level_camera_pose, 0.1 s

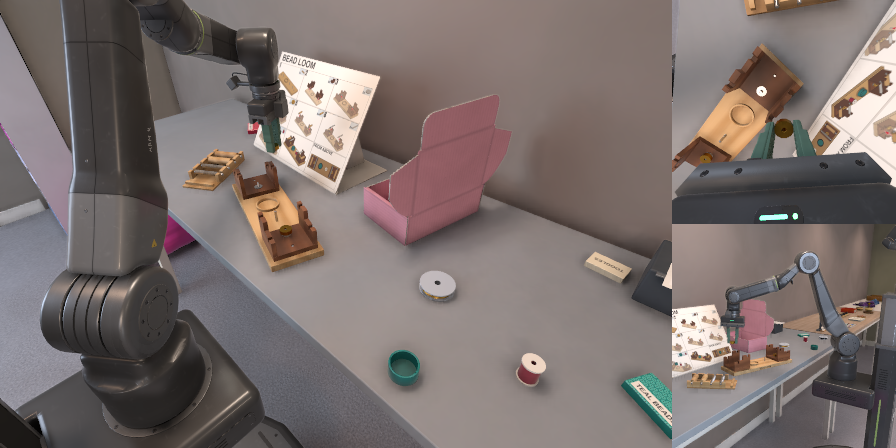R -169 380 856, 0 100 0, 31 -1 95, 26. Base. Camera 514, -2 59 80, 100 3 0
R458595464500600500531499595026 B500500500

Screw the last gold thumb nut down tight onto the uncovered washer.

R454593462500600500493500600017
